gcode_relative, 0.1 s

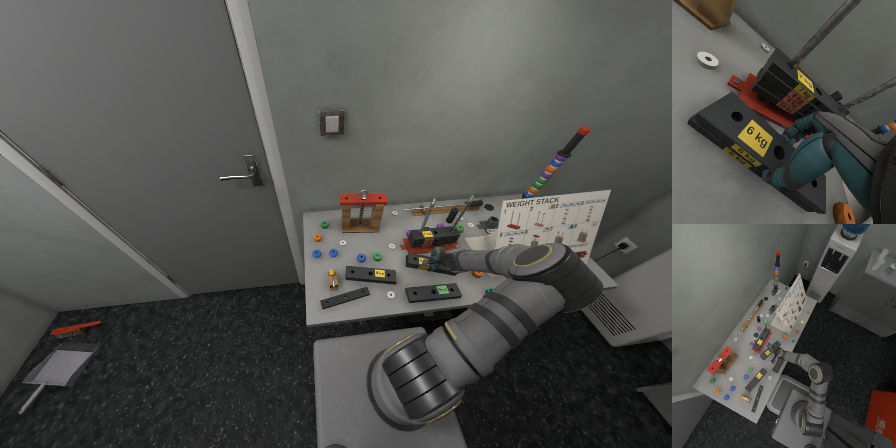R 436 -287 27, 0 0 -100, 91 -41 0, 43, tips 13 14 104, 17 68 105, 4 71 105. Base. Camera 18 148 790, 66 -8 -75, -12 -99 0

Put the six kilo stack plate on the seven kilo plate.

G91 G1 X0.3 Y-0.1 Z8.9 A0.0 B0.0 C0.0 S27.6
